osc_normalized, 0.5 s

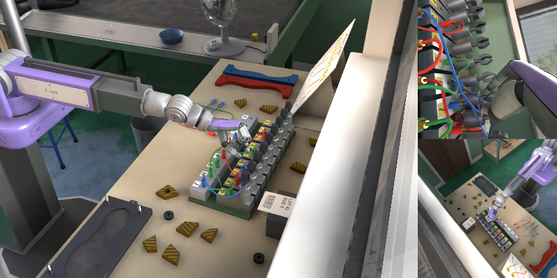R 843 71 128, 58 -29 -76, 71 64 30, 1, tips 15 33 122, 16 62 122, 6 36 87, -9 31 79, -18 32 70. Base. Camera 1186 -884 962, -34 72 -61, 92 40 -4

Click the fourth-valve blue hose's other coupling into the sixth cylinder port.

[0.065, -0.020, -0.035, -0.006, -0.055, 0.431, 0.96, 0.000, 0.000, 0.000, 0.000, 0.000, 0.000, 0.000, 0.000, 0.000, 0.000, 0.000, 0.000, 0.000, 0.000, 0.000, 0.000, 0.000, 0.000]
